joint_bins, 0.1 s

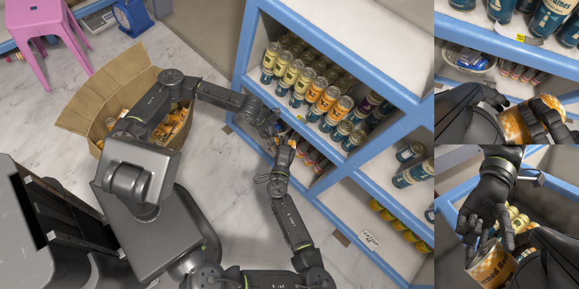R joints 71 41 -93 110 -31 -34 97, 577 3 489, 67 42 -61, 41 47 78, 47, tips 13 9 105, 20 69 105, 6 69 105, -8 36 47, -18 36 43. L joints 77 38 -77 101 70 -65 124, 564 28 488, 0 -81 -58, -66 -44 61, 68, tips 12 1 105, 20 -79 106, 5 -80 105, -9 -34 56, -18 -33 50. Torso joints 204. Base. Camera 68 -189 1364, 31 34 -89, 82 -57 7

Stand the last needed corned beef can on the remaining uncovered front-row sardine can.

128 128 129 127 128 129 130 101 128 128 128 128 128 128 128 128 128 128 128 128 128 128 128 133 139 130 132 136 125 121 206 128 130 127 128 128 128 128 128 128 128 128 128 128 128 128 128 128 128 128
